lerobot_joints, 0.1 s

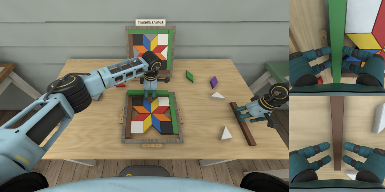R joints 39 93 -62 103 -93 67 103, 369 -482 25, 0 1 -100, 2 100 1, 26, tips 19 -22 109, 19 21 109, -19 21 109, -19 -21 109. L joints 71 2 -82 62 -111 87 -122, 514 -30 30, 0 0 -100, -100 2 0, 18, tips 19 17 108, 19 -17 108, -19 -17 109, -19 17 108. Torso joints 698. Base. Head 0 55. Camera 126 -3 567, 57 0 -82, 0 -100 0
{"right_j1.pos": 39.1, "right_j2.pos": 92.9, "right_j3.pos": -62.0, "right_j4.pos": 103.4, "right_j5.pos": -92.8, "right_j6.pos": 67.2, "right_j7.pos": 102.6, "right_grip.pos": 24, "right_thumb_x.pos": 18.5, "right_thumb_y.pos": -21.5, "right_thumb_z.pos": 109.4, "right_index_x.pos": 18.6, "right_index_y.pos": 21.1, "right_index_z.pos": 108.6, "right_middle_x.pos": -18.6, "right_middle_y.pos": 21.1, "right_middle_z.pos": 109.1, "right_ring_x.pos": -18.6, "right_ring_y.pos": -21.2, "right_ring_z.pos": 109.2, "left_j1.pos": 70.6, "left_j2.pos": 2.0, "left_j3.pos": -82.1, "left_j4.pos": 61.5, "left_j5.pos": -110.6, "left_j6.pos": 86.5, "left_j7.pos": -122.3, "left_grip.pos": 16, "left_thumb_x.pos": 18.6, "left_thumb_y.pos": 17.0, "left_thumb_z.pos": 108.5, "left_index_x.pos": 18.6, "left_index_y.pos": -17.4, "left_index_z.pos": 108.4, "left_middle_x.pos": -18.6, "left_middle_y.pos": -17.3, "left_middle_z.pos": 108.7, "left_ring_x.pos": -18.6, "left_ring_y.pos": 17.2, "left_ring_z.pos": 108.4, "t1.pos": 697.7, "forward.pos": 0.0, "left.pos": 0.0, "turn_left.pos": 0.0, "pan.pos": 0.0, "tilt.pos": 55.0}

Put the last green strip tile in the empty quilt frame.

{"right_j1.pos": 39.1, "right_j2.pos": 92.9, "right_j3.pos": -62.0, "right_j4.pos": 103.4, "right_j5.pos": -92.8, "right_j6.pos": 67.2, "right_j7.pos": 102.6, "right_grip.pos": 25, "right_thumb_x.pos": 18.5, "right_thumb_y.pos": -23.1, "right_thumb_z.pos": 109.4, "right_index_x.pos": 18.6, "right_index_y.pos": 22.6, "right_index_z.pos": 109.1, "right_middle_x.pos": -18.6, "right_middle_y.pos": 22.7, "right_middle_z.pos": 109.2, "right_ring_x.pos": -18.6, "right_ring_y.pos": -22.8, "right_ring_z.pos": 109.2, "left_j1.pos": 70.6, "left_j2.pos": 2.1, "left_j3.pos": -82.1, "left_j4.pos": 61.6, "left_j5.pos": -110.6, "left_j6.pos": 86.6, "left_j7.pos": -122.3, "left_grip.pos": 3, "left_thumb_x.pos": 18.6, "left_thumb_y.pos": 12.2, "left_thumb_z.pos": 105.8, "left_index_x.pos": 18.6, "left_index_y.pos": -9.3, "left_index_z.pos": 103.6, "left_middle_x.pos": -18.6, "left_middle_y.pos": -9.2, "left_middle_z.pos": 103.9, "left_ring_x.pos": -18.6, "left_ring_y.pos": 9.3, "left_ring_z.pos": 103.7, "t1.pos": 697.7, "forward.pos": 0.1, "left.pos": -0.1, "turn_left.pos": 0.0, "pan.pos": 0.0, "tilt.pos": 55.0}
